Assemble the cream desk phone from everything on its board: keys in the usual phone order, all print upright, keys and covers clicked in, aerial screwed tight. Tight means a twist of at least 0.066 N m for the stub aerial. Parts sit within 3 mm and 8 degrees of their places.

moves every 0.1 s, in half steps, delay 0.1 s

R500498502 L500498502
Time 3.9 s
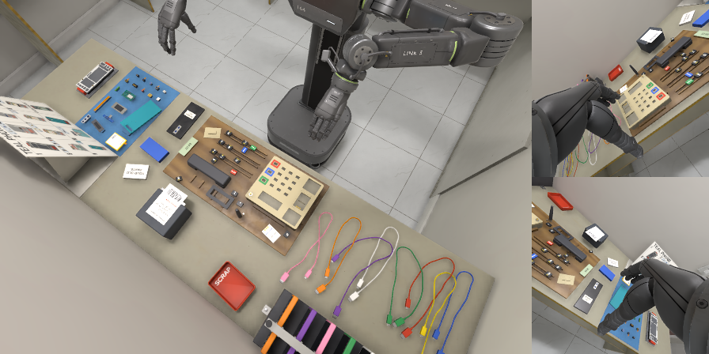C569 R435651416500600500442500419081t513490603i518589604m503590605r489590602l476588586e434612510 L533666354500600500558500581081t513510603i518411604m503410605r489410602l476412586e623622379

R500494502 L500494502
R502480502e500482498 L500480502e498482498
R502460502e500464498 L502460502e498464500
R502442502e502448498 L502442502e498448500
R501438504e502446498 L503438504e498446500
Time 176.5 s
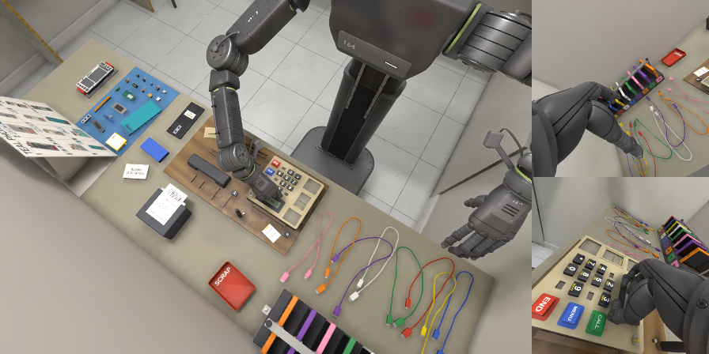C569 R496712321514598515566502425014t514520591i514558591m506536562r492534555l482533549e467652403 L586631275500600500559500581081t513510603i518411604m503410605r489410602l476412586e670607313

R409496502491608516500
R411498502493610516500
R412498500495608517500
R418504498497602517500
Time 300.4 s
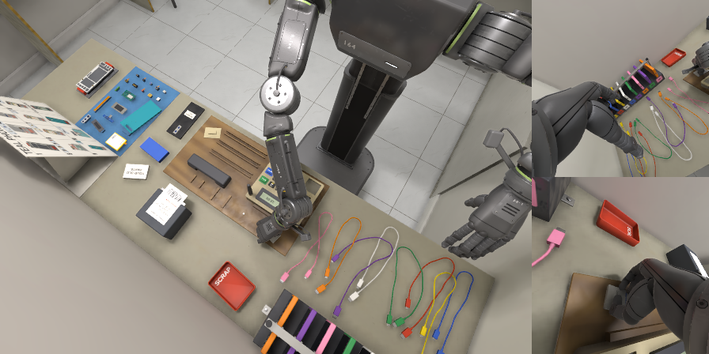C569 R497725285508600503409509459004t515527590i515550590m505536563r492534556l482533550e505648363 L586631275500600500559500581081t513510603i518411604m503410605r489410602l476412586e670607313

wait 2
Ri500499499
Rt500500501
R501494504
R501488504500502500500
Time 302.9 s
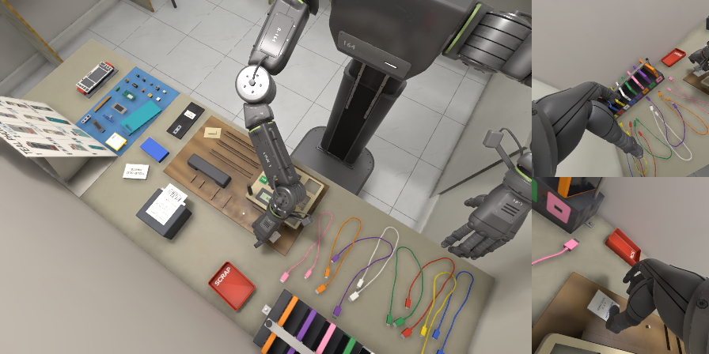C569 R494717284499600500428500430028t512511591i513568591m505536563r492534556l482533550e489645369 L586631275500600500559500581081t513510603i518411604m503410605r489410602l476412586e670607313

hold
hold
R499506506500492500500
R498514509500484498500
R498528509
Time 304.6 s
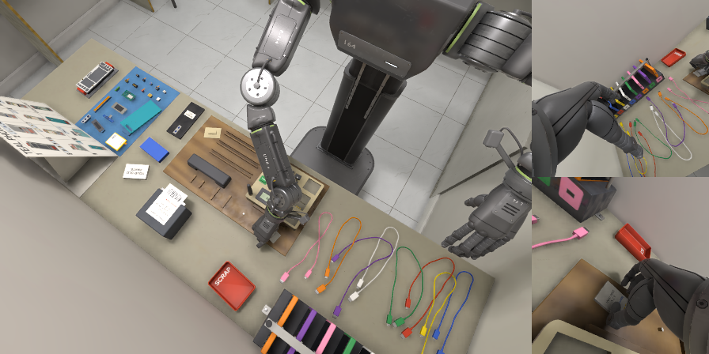C569 R494725285500600500434500425020t513516590i514560591m505536563r492534556l482533550e492648369 L586631275500600500559500581081t513510603i518411604m503410605r489410602l476412586e670607313

Ri500495500
Ri500495500
Ri500495500
Ri500495500
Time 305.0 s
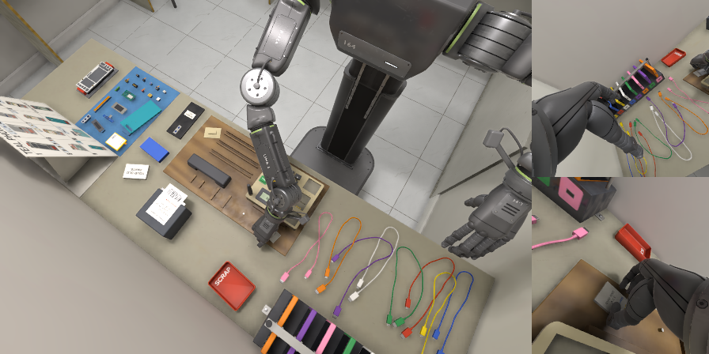C569 R494725285500600500434500425017t513516590i515553592m505536563r492534556l482533550e492648369 L586631275500600500559500581081t513510603i518411604m503410605r489410602l476412586e670607313

Ri500495500
Ri500495500
Ri500495500
Ri501495500
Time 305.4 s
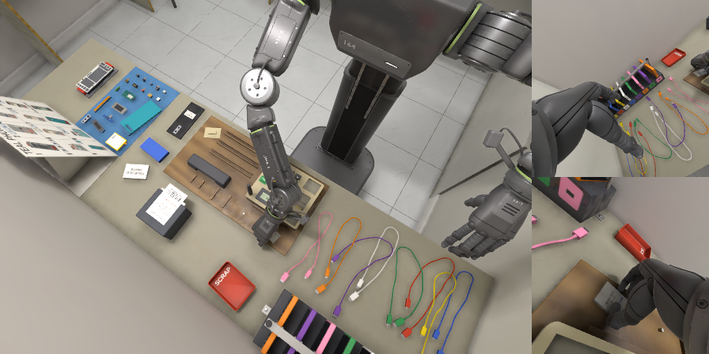C569 R494725285500600500434500425014t513516590i515548592m505536563r492534556l482533550e492648369 L586631275500600500559500581081t513510603i518411604m503410605r489410602l476412586e670607313

Rt500501500i500498498m500500499r500500499l501500499
Rt501504500i501496497m500500498r500500497l501500498
Rm500500497
R499500504t501503500m500500497l501500498
R499492504m500500497r500500498l501500498
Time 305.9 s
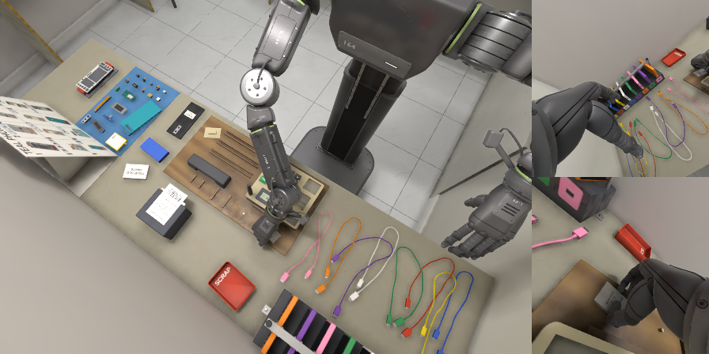C569 R494725285500600500434500425010t513518589i516546592m505536561r492534554l482533549e492648369 L586631275500600500559500581081t513510603i518411604m503410605r489410602l476412586e670607313

R499478504
R501462504t500502500i500496499m500500497r500500498l500500498
R504448507498488500500i500497500r500500498l500500498
R511442512500474500500t500501501i500501502m500500505r500500504l499500503
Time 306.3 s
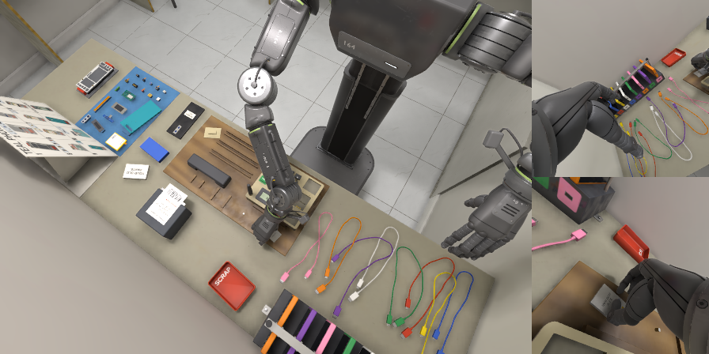C569 R494723285500600500434500425007t514520589i516542590m505536557r492534552l483533547e490647370 L586631275500600500559500581081t513510603i518411604m503410605r489410602l476412586e670607313

R522446526500448500500t501504501i500501501l500500504e434464528
R534454538500428500500i500501501e430460537
R532470534500438500500t501505500
R519484525t500505500
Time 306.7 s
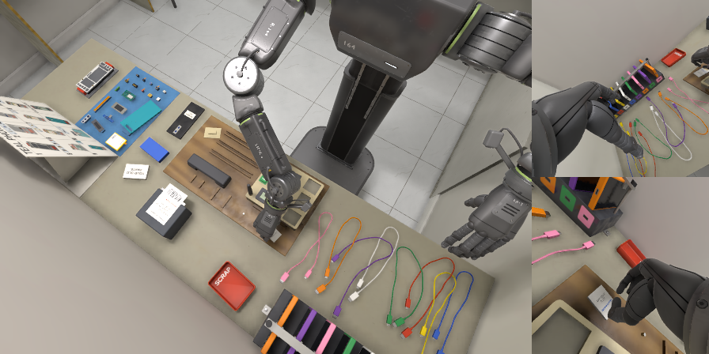C569 R496715287500600500448500414004t514523590i516542591m505536561r492533555l482533549e480642374 L586631275500600500559500581081t513510603i518411604m503410605r489410602l476412586e670607313

Rt500505500
Rt500506500
R500500502500498498500t500506500
Rt500505500
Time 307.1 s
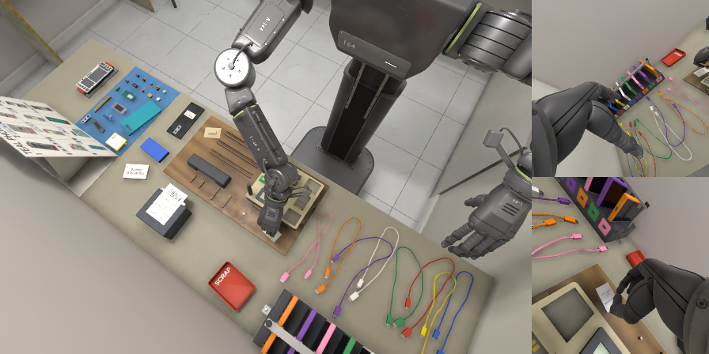C569 R500712290500600500468500405000t515529591i516542591m505536562r492534556l482533550e476640377 L586631275500600500559500581081t513510603i518411604m503410605r489410602l476412586e670607313

Rt500505500
Rt500501499
R498498502500504500500t500500499
R498498498498512500500t499491502i498508502
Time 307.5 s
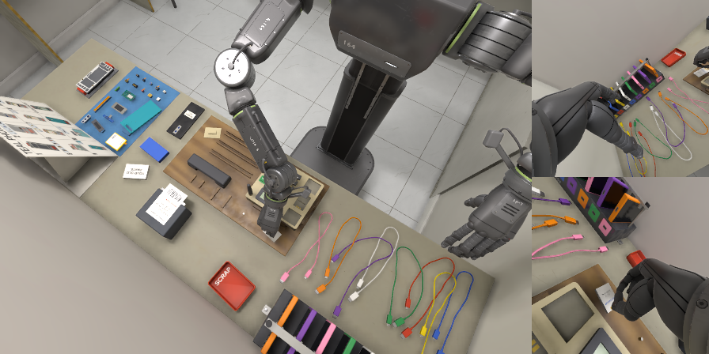C569 R500712290500600500469500405000t515533591i516543592m505536562r492534556l482533550e476640377 L586631275500600500559500581081t513510603i518411604m503410605r489410602l476412586e670607313

R495500495496524501500t499481505i497522504
R493500493495536503500t499476503i497528502
R490500492495544503500t499483502
R490500490495548503500t499490499i499510499
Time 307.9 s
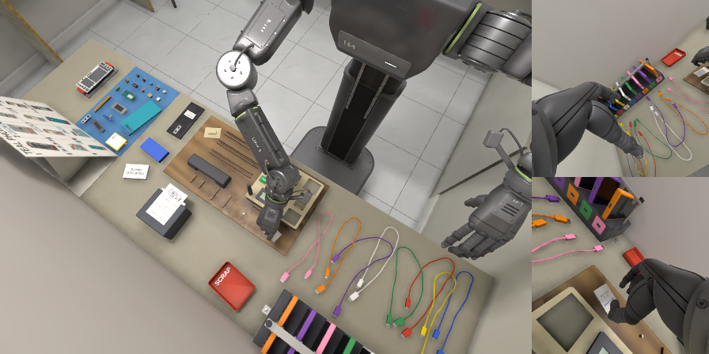C569 R499712289500600498458498409021t514516595i513562596m505536562r492534556l482533550e478641376 L586631275500600500559500581081t513510603i518411604m503410605r489410602l476412586e670607313

R490500490495548505500
R490500492495544505500
R493502493495534505500
R495500497496522503500
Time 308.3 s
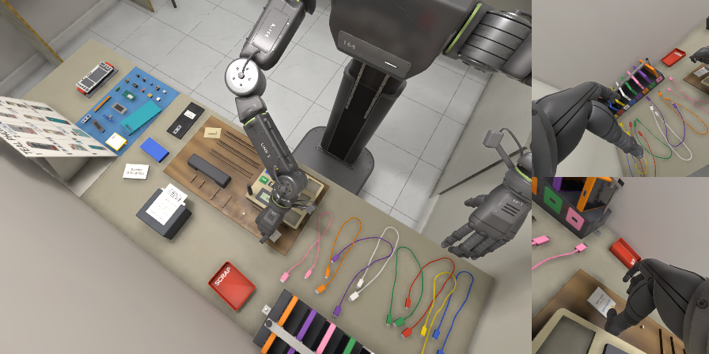C569 R497713287497600496436495424035t513507594i513572595m505536562r492534556l482533550e483644373 L586631275500600500559500581081t513510603i518411604m503410605r489410602l476412586e670607313

hold
hold
hold
R500514502e509500494
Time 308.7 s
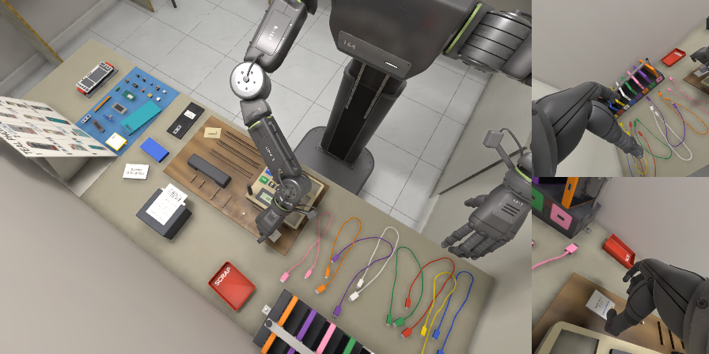C569 R496713287495600495429493430035t513506594i513572595m505536562r492534556l482533550e486645372 L586631275500600500559500581081t513510603i518411604m503410605r489410602l476412586e670607313

R500530502
R500538502
R498536502
R498530502
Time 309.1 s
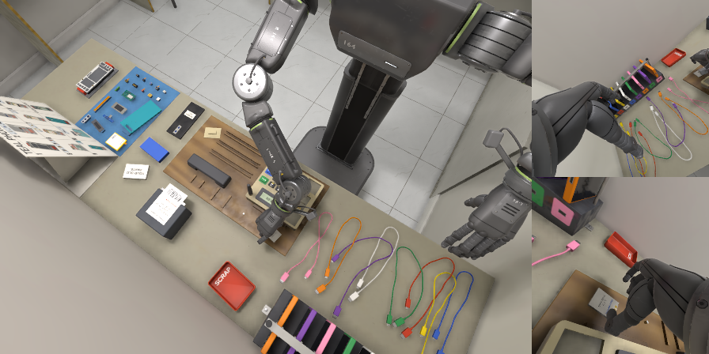C569 R496717286495600495429493430035t513506594i513572595m505536562r492534556l482533550e488646371 L586631275500600500559500581081t513510603i518411604m503410605r489410602l476412586e670607313

R498522502
R501516504
R501512504
R498504502t499497500
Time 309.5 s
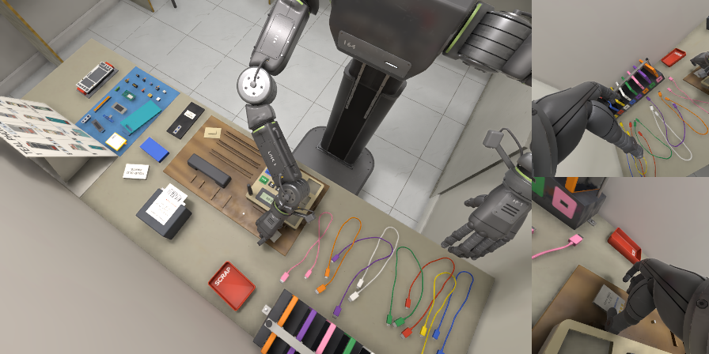C569 R496721286495600495429493430034t513508594i513572595m505536562r492534556l482533550e490648371 L586631275500600500559500581081t513510603i518411604m503410605r489410602l476412586e670607313

R496502499
R491500494
R488498490t499497499
R485498487t500500499
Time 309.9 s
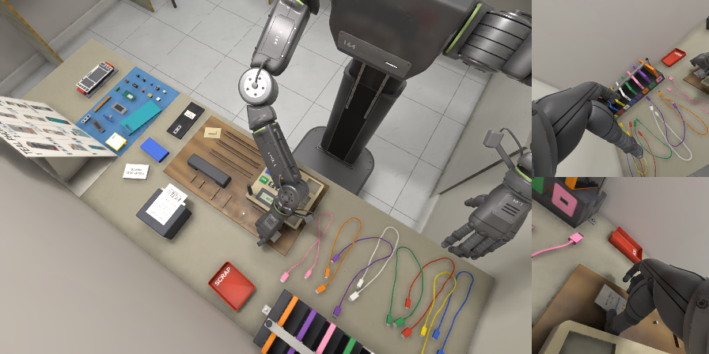C569 R496722286495600495429493430035t513506594i513572595m505536562r492534556l482533550e491649370 L586631275500600500559500581081t513510603i518411604m503410605r489410602l476412586e670607313

R483498487t500501500
R486498491
hold
R496496499
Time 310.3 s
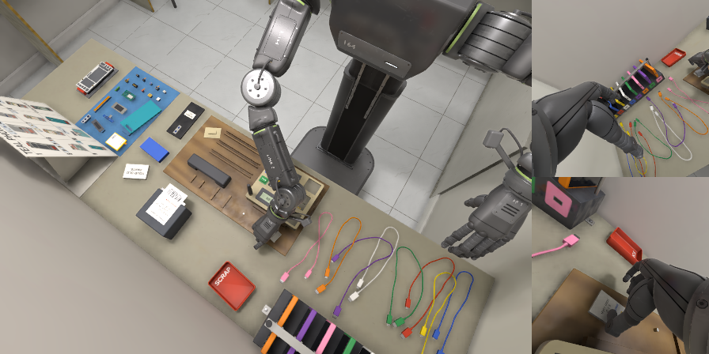C569 R493722283495600495429493430036t512506594i513572595m505536562r492534556l482533550e493648369 L586631275500600500559500581081t513510603i518411604m503410605r489410602l476412586e670607313

hold
hold
hold
R501490504
R501482504
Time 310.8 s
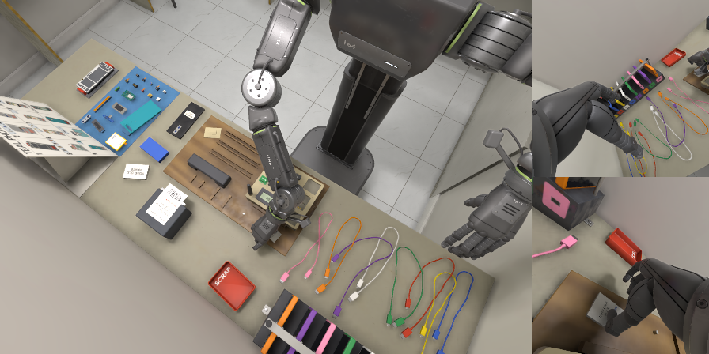C569 R493722283495600495429493430035t512506594i513572595m505536562r492534556l482533550e493648369 L586631275500600500559500581081t513510603i518411604m503410605r489410602l476412586e670607313

R501478504
R501480504t500502498i500497497
R501478506502498498500t501504497i501496497
R502478508504498497500t500502500i500499500
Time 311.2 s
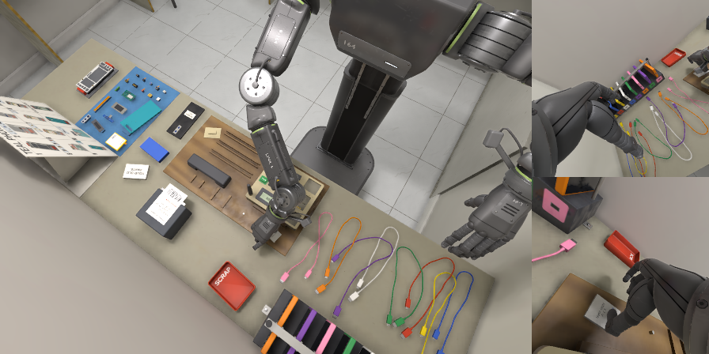C569 R493719283495600495429493430035t512507594i513571594m505536562r492534556l482533550e491647369 L586631275500600500559500581081t513510603i518411604m503410605r489410602l476412586e670607313

R504484509507500494500t500504499i500496499m500500498r500500498l500500499
R504494511509500492500t500500499i500500499m500500501r499500500l500500501
R504500509507500493500t500502499i500497499m500500499r500500499l500500499
Rt500500499i500501500m500500501r500500501l500500501
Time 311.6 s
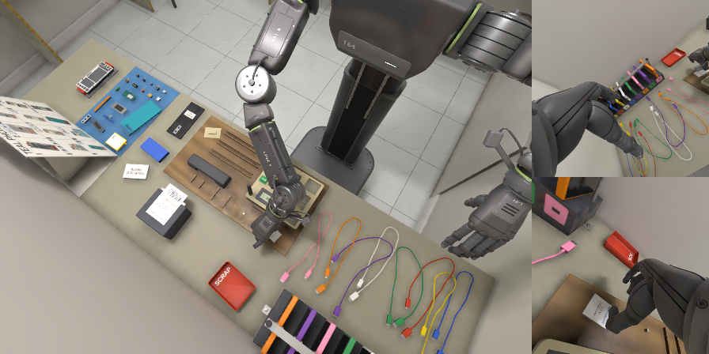C569 R493716284497600497429496430029t512510592i513568592m505536561r492534555l482533549e489646370 L586631275500600500559500581081t513510603i518411604m503410605r489410602l476412586e670607313

hold
hold
hold
R498500500t500498500i500502500
R498500498
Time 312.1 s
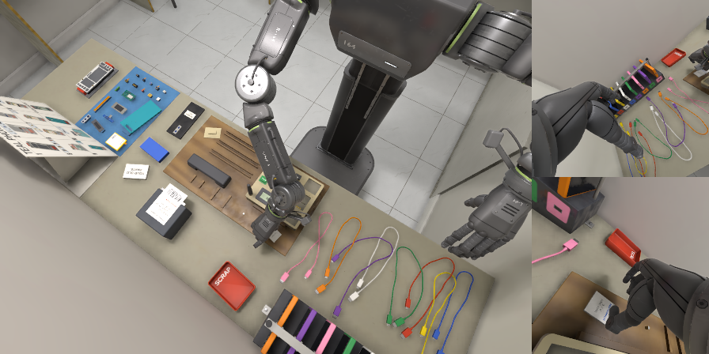C569 R494717284500600500429500430029t513511591i513568592m505536562r492534556l482533550e489646370 L586631275500600500559500581081t513510603i518411604m503410605r489410602l476412586e670607313

R498500498500502500500t500493506i500507507
Rt500490511i500512513
Rt499486512i500512512
Rt501487506i500509505
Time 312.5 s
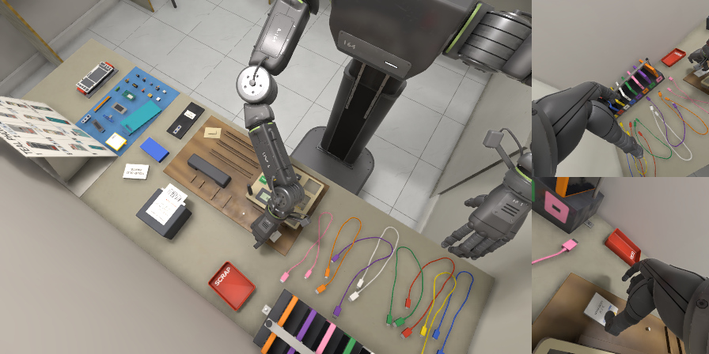C569 R493717284500600500428500430044t513502600i512580603m505536562r492534556l482533550e490646369 L586631275500600500559500581081t513510603i518411604m503410605r489410602l476412586e670607313

Rt501491501i500507499
Rt500495499i500504499
hold
hold
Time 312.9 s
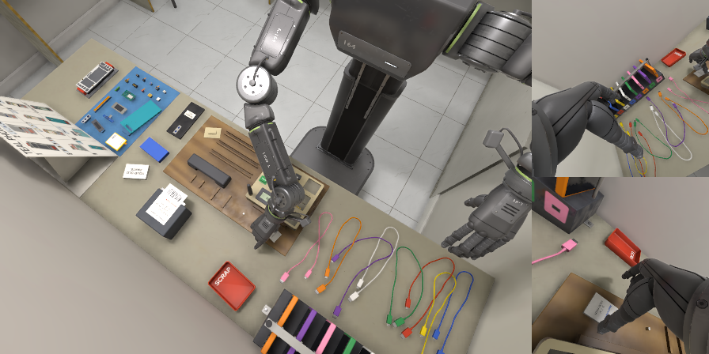C569 R493717284500600500428500430059t513490603i512587604m505536562r492534556l482533550e490646369 L586631275500600500559500581081t513510603i518411604m503410605r489410602l476412586e670607313

hold
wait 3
R500510502
R500522502e517504492
R501528504
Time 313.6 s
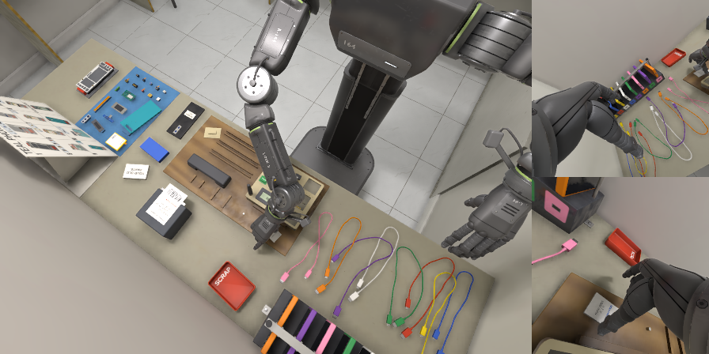C569 R494718284500600500428500430061t512489603i512589604m505536562r492534556l482533550e490646369 L586631275500600500559500581081t513510603i518411604m503410605r489410602l476412586e670607313

R499524504
R499516504
R500510502
R498506500
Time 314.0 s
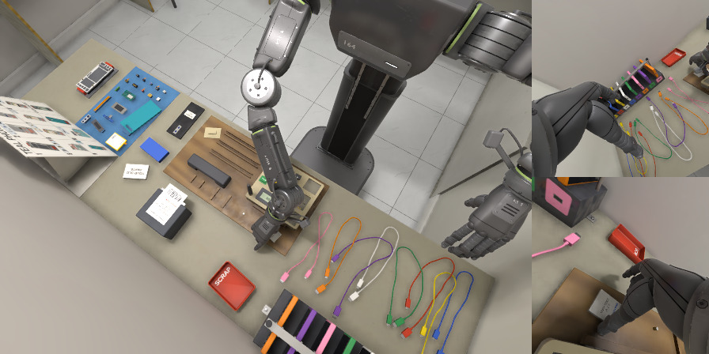C569 R493722284500600500428500430061t512489603i512589604m505536562r492534556l482533550e493647368 L586631275500600500559500581081t513510603i518411604m503410605r489410602l476412586e670607313

R496502499
R491500494
R486498491
R485498489
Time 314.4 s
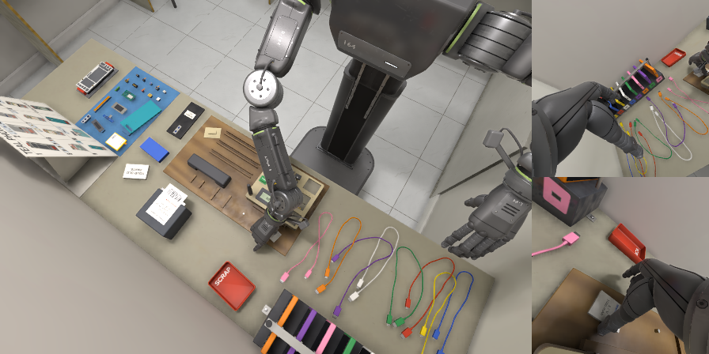C569 R492723283500600500428500430061t512489603i512589604m505536562r492534556l482533550e494648368 L586631275500600500559500581081t513510603i518411604m503410605r489410602l476412586e670607313

R483498489
R486498491
R488498492
hold
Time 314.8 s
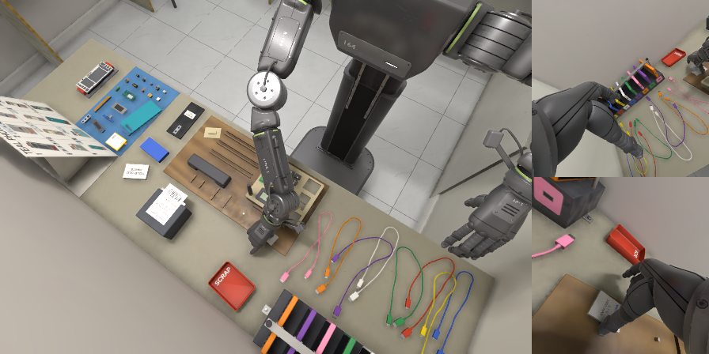C569 R490723280500600500428500430061t512489603i512589604m505536562r492534556l482533550e497647366 L586631275500600500559500581081t513510603i518411604m503410605r489410602l476412586e670607313

hold
hold
hold
R504488507t500509501i500496502
R506478509t500510499i500493502
